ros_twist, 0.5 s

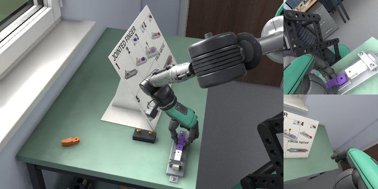R 357 73 400, 0 0 -100, 100 0 0, 96, tips 15 -12 123, 21 106 124, 4 106 125, -13 107 122, -28 104 102. L 217 415 32, 0 0 -100, 76 65 0, 13, tips 14 -31 124, 23 -59 126, 6 -59 125, -10 -41 57, -21 -40 52. Base. Camera -305 963 779, 64 -47 -61, -58 -81 2

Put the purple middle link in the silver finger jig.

right_twist: {linear: {x: 0.000, y: 0.000, z: 0.000}, angular: {x: 0.00, y: 0.00, z: 0.00}}
right_gripper: {position: 0.096}
right_thumb: {thumb_x: 0.000, thumb_y: 0.000, thumb_z: 0.000}
right_index: {index_x: 0.000, index_y: 0.000, index_z: 0.000}
right_middle: {middle_x: 0.000, middle_y: 0.000, middle_z: 0.000}
right_ring: {ring_x: 0.000, ring_y: 0.000, ring_z: 0.000}
right_little: {little_x: 0.000, little_y: 0.000, little_z: 0.000}
left_twist: {linear: {x: -0.007, y: 0.010, z: 0.000}, angular: {x: 0.00, y: 0.00, z: 0.03}}
left_gripper: {position: 0.000}
left_thumb: {thumb_x: 0.000, thumb_y: 0.000, thumb_z: 0.000}
left_index: {index_x: 0.000, index_y: 0.000, index_z: 0.000}
left_middle: {middle_x: 0.000, middle_y: 0.000, middle_z: 0.000}
left_ring: {ring_x: -0.001, ring_y: -0.002, ring_z: -0.001}
left_little: {little_x: 0.000, little_y: 0.000, little_z: 0.000}
cmd_vel: {linear: {x: 0.000, y: 0.000}, angular: {z: 0.000}}
